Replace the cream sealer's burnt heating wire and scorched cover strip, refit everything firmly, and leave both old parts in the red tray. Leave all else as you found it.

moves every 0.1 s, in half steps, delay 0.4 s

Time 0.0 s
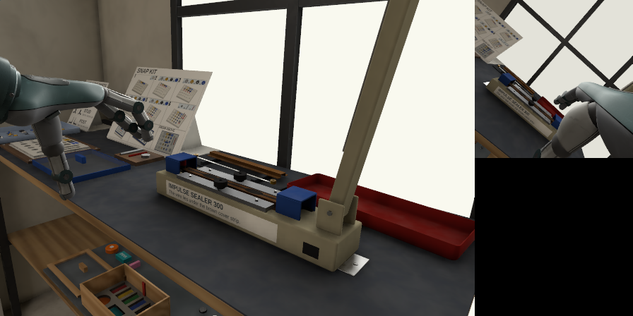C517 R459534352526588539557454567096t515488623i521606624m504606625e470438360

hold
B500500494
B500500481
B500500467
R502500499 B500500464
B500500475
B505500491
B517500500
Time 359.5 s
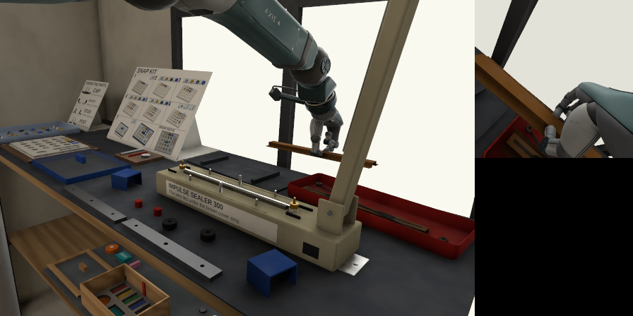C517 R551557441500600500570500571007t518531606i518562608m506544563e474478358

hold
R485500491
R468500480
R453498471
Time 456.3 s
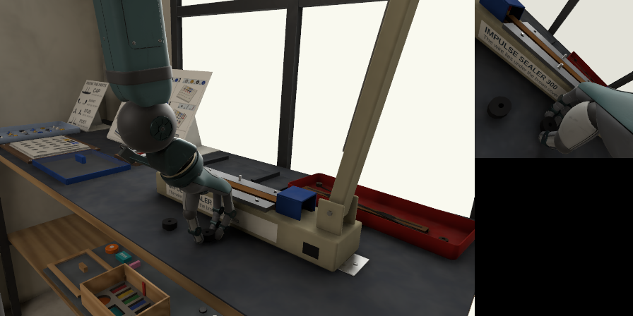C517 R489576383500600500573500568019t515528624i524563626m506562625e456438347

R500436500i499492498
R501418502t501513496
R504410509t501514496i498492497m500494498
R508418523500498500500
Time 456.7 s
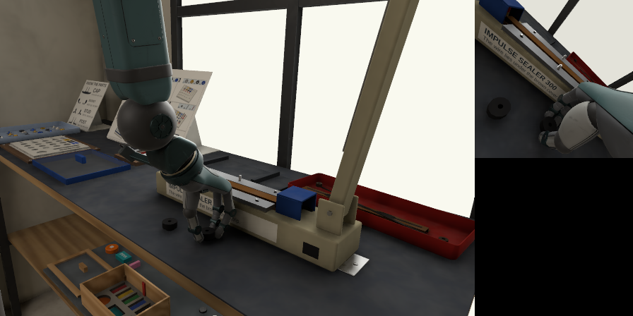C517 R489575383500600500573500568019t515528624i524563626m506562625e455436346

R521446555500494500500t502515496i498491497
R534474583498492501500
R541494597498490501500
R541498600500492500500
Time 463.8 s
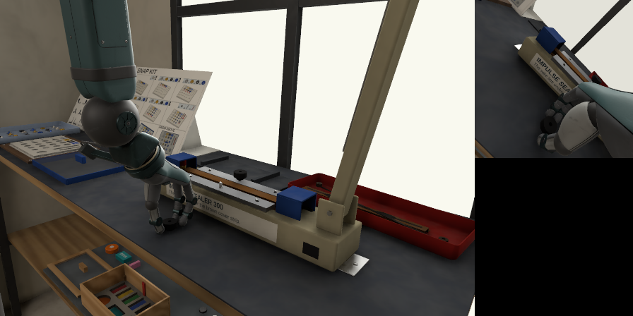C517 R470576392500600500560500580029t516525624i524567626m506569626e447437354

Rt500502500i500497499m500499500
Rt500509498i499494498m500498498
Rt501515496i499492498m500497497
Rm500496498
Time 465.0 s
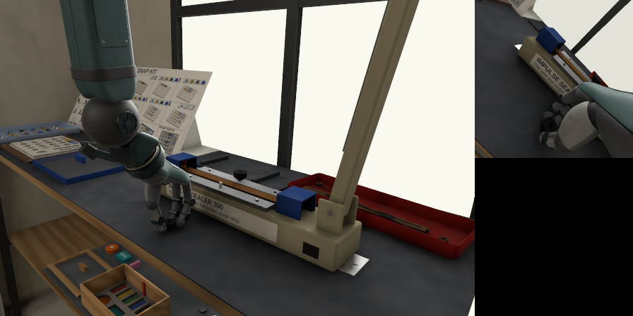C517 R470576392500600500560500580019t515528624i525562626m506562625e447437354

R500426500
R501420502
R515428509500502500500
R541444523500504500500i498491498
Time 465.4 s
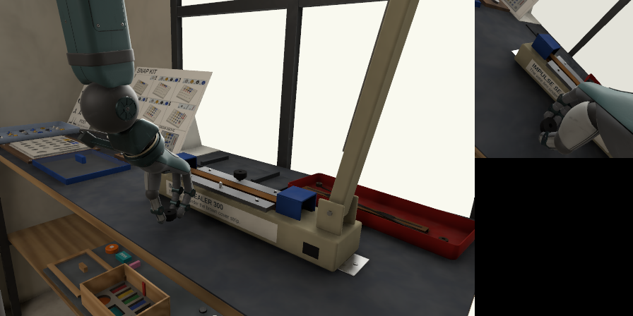C517 R471570392500600500560500580019t515527624i525562626m506562625e444433351

R564468537498506501500i498492498
R577486546498508501500t503512497
R576500544500508500500
R570508538502506499500i498491497
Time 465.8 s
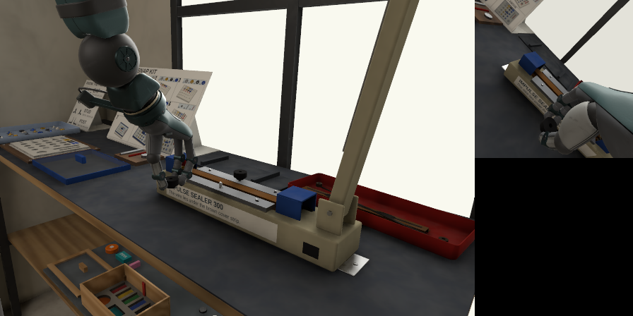C517 R473554393500600500561499579019t515527624i525562626m506562625e436422340

R552516529502504499500t502514496i498490497m500494498
R526524514t501516496
R508522502t501514496
R501512497t501512497i498492497m500496498
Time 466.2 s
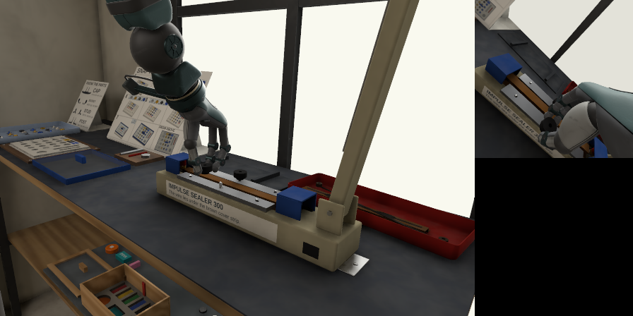C517 R486551401499600500564501576019t516527624i524562626m506562625e440424341

hold
R500500500
R500498500500500500500
hold
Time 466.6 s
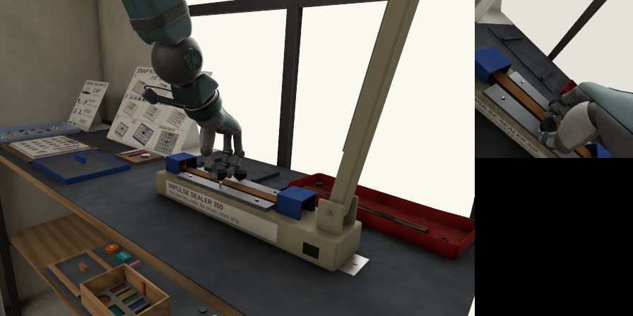C517 R493556405500600500566500575019t516527624i525561626m506562625e445429345

R500502500
R502506503
R502508503
R501508502
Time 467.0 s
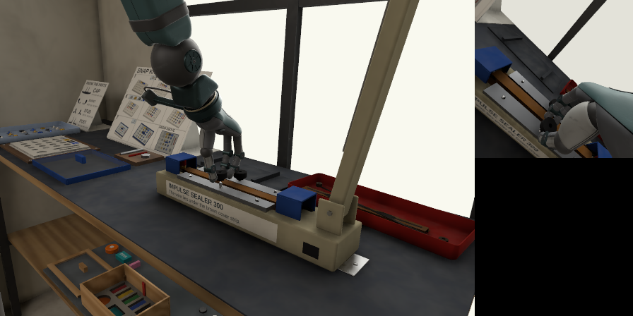C517 R493556405500600500566500575020t516527624i524562626m507562625e445429345

R500508500
R500508500
R500508500
hold
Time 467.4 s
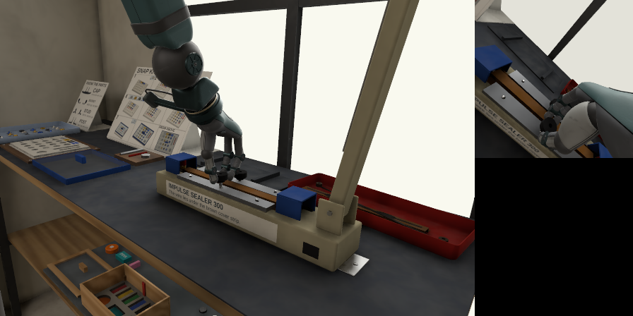C517 R493557406500600500566500575020t516527624i524562626m507562625e446430346

hold
hold
Rt501506499i499496499m500498499
Rt500501500i500499500m500499500
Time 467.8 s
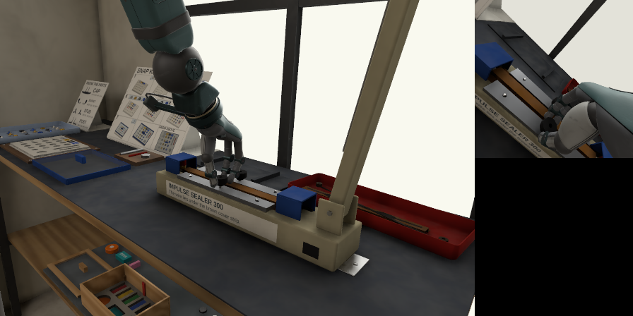C517 R493559406500600500566500575020t516527624i524562626m507562625e447431347

Rt500498500i500502500m500502500
Rt500496500i500504500m500504500
Rt500492500i500512500m500510500
Ri500511500m500510500
Rt500498500i500507500m500507501
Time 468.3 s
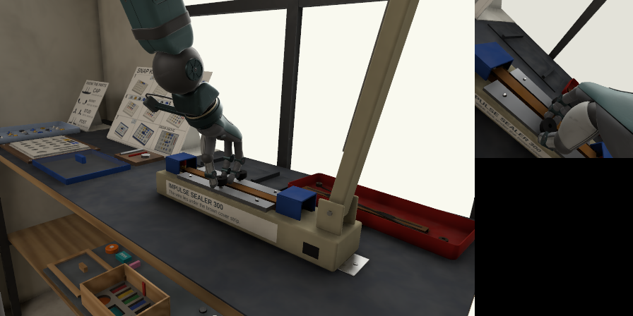C517 R493559406500600500566500575021t515526625i524562626m507562625e447431347

Ri499501499m500502500
hold
hold
hold
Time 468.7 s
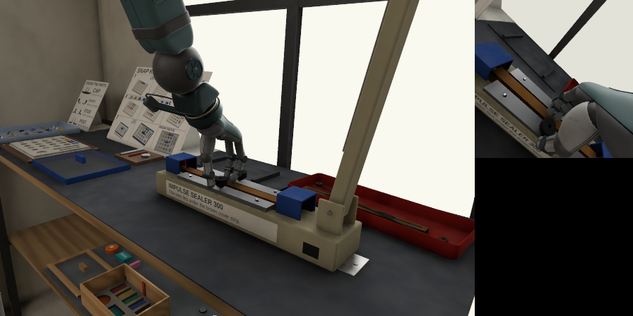C517 R493559406500600500566500575039t515519625i524573626m507572625e447431347

hold
R500486500
R500470500m500501501
R497454499m500501500
R497448499
R500454500
R500466500
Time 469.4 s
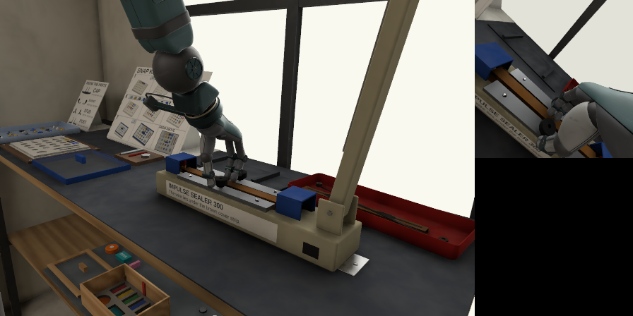C517 R493558406500600500566500575037t515520625i523573625m507573625e446431346

R500482500
Rm500499500
hold
hold
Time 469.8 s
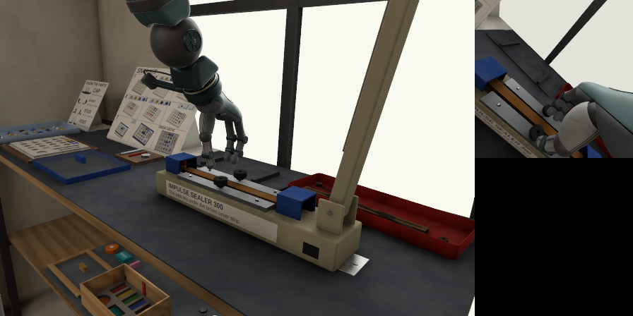C517 R493548406500600500566500575038t515521625i523573625m507573625e442425341

Rt505506501i498509501m498496501
Rt505513498m498492497
Rt505516496i497509500m498492497
Rt503516496i499509500m499492497
Rt503516495i499509500m500492497
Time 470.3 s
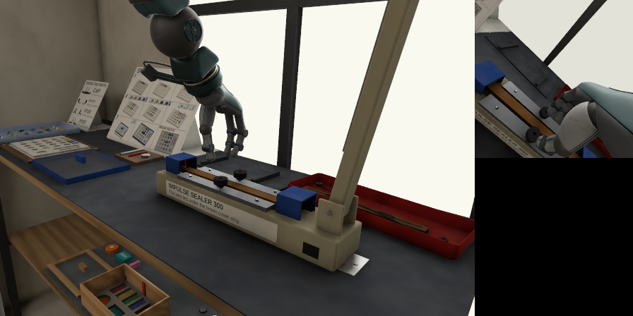C517 R493546406500600500566500575037t515521625i523573625m507573625e441424340

Rt502515494m500492497
Rt502515493i500505500m500493497
Rt502514492i500504500m500493496
Rt502514491i500504500m501493496
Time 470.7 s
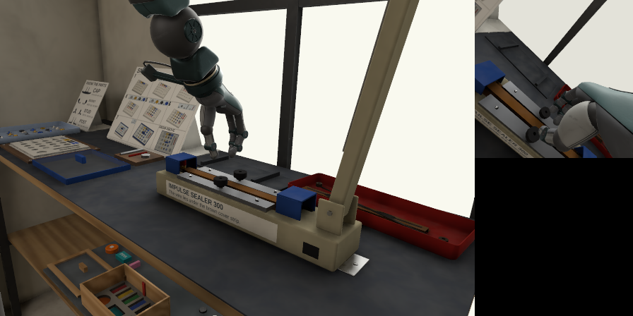C517 R493546406500600500566500575023t521536622i521584626m504564622e441424340

Rt502513490i500504500m501493496
Rt502512490i500504500m500493496
Rt502510492i500504500m500494495
Ri500503499m500495496
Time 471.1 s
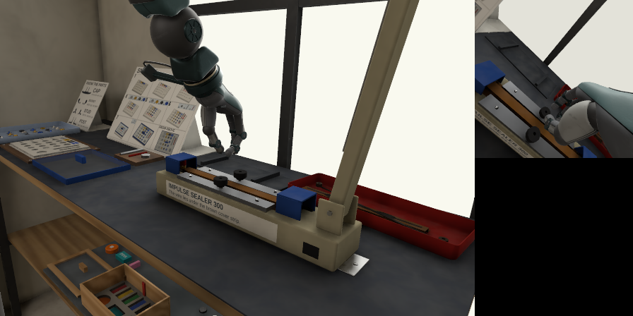C517 R493546406500600500566500575004t523554614i521592626m504555619e441424340

Rt507506497i501508497m500502502
Rt519511496i503524490m499528516
Rt526517489i504534482m499573514
Rt523523481i505532479m499596491
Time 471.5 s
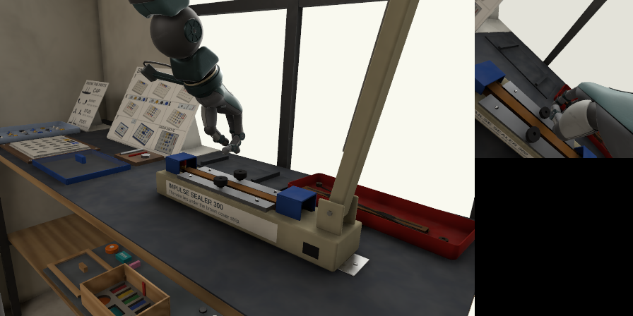C517 R493546406500600500566500575000t526569603i521597626m505546613e441424340

Rt513524475i503520484
hold
Rt499509489i501506494m501511491
Rt498499501i497493507m500498501
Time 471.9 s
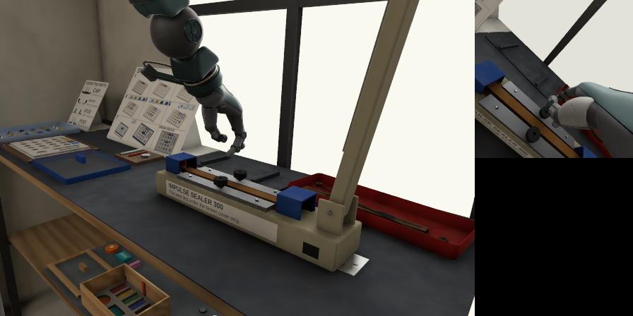C517 R493546406500600500566500575002t544580599i523620617m504574628e441424340

Rt498486510i491464524m499457517
Rt491471514i491430528m500411502
Rt480459508i495422516m502407465
Rt469454496i499441502m503441453
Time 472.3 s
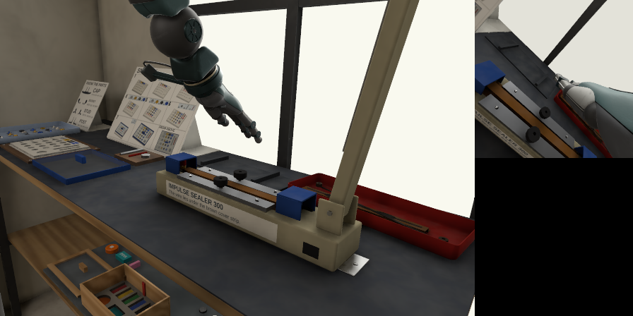C517 R493546406500600500566500575025t558603575i526640601m504647609e441424340

Rt475466494i501471496m502481467
Rt486481496i500490498
Rt493494498i500495499m500499494
Rt497498498m500500495
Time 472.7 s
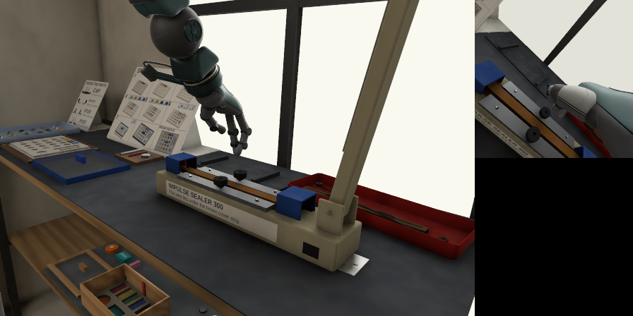C517 R493546406500600500566500575000t547579588i517579629m504562612e441424340

R497506502504500495500t498498499
R492512503511498491500t499499499
R488518503516498485500
R484524505521496481500
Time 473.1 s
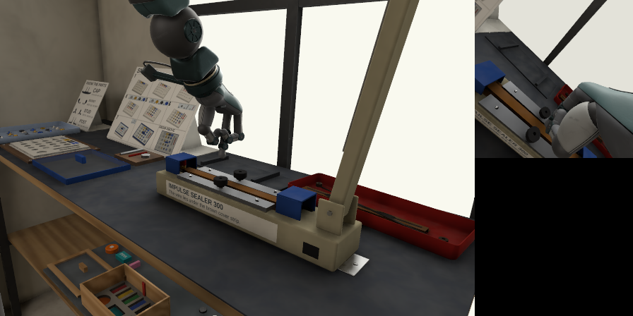C517 R493546406500600500566500575000t523546582i517550625m506543578e441424340

R481526507523496480500
R480526506522496483500
R484520505519498485500
R489514502512498490500
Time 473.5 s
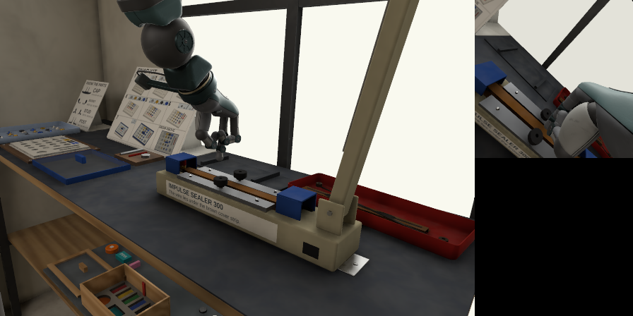C517 R492548406506600507565491576000t521544581i517548624m506544575e441425341

R494508502506498494500
hold
hold
hold
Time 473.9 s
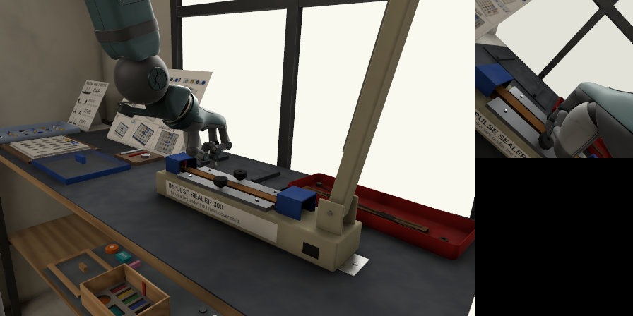C517 R489553408518596523560471574000t521544580i517548624m506544575e444429346

R505512504
R508526509
R507530507
R502526503
